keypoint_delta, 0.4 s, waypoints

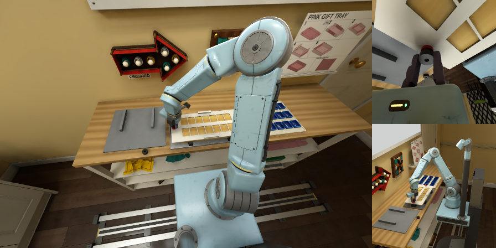R -55 534 385, 0 100 0, 87 0 -50, 27. Base. Camera 615, 0 80 60, 100 0 0

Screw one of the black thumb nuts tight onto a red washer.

R489500495540500495465500503 B500500500
